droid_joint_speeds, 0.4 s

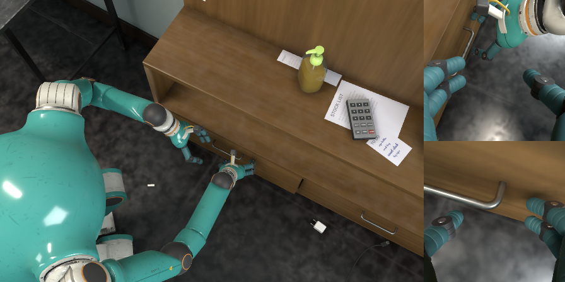R joints 84 9 -46 53 29 -38 73, 632 157 205, 39 50 -77, 90 -40 19, 70, tips 0 -44 145, 12 43 146, -12 43 147. L joints 37 42 -9 136 -153 76 -70, 501 177 362, 53 -29 -80, -41 -91 6, 65, tips 0 41 145, 12 -40 147, -12 -41 146. Torso joints 54. Camera 454 -391 1737, 6 40 -92, 98 -21 -3

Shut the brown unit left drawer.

[0.06, -0.05, 0.00, -0.13, 0.04, 0.05, -0.04, 0.42, 0.000, 0.000, 0.000, 0.000, 0.000, 0.000, 0.000, 0.000, 0.000, 0.00, 0.00, 0.00, 0.00, 0.00, 0.00, 0.00, 0.49, 0.000, 0.000, 0.000, 0.000, 0.000, 0.000, 0.000, 0.000, 0.000, 0.000]
